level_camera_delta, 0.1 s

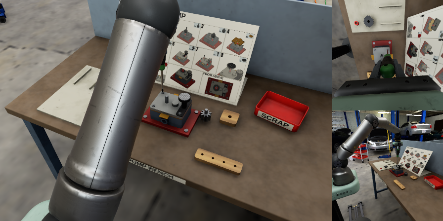R -22 496 767, 0 100 0, 39 0 92, 33. Camera 741, -1 70 71, 100 1 0

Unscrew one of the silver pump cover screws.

R501500501500554500467
